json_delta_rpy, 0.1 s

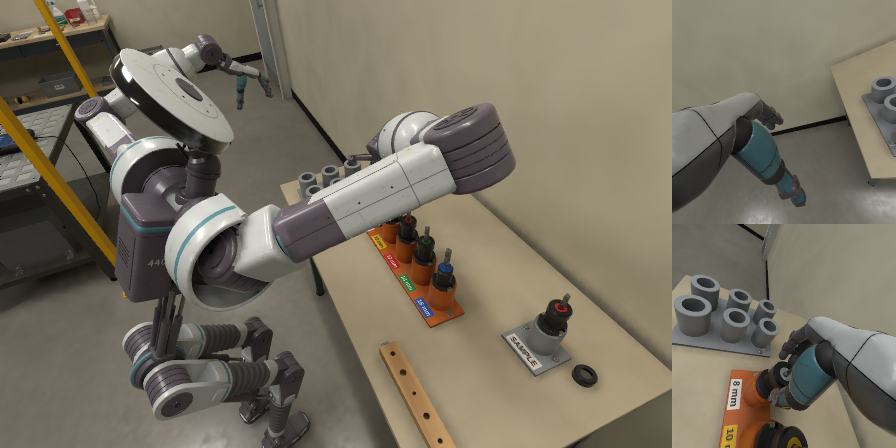R 671 -43 165, 1 0 -100, 71 70 0, 56, tips 21 20 153, 34 96 155, 9 96 154. L 603 588 329, 0 0 -100, -100 0 0, 119, tips 22 14 152, 30 -130 154, 6 -130 154. Camera -47 -740 916, 44 59 -68, 74 -66 -10

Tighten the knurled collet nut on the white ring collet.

{"right": {"position": {"x": 0.0, "y": 0.1, "z": 0.0}, "rotation": {"roll": 0.1, "pitch": 0.0, "yaw": 4.6}}, "left": {"position": {"x": -0.1, "y": 0.1, "z": 0.0}}}
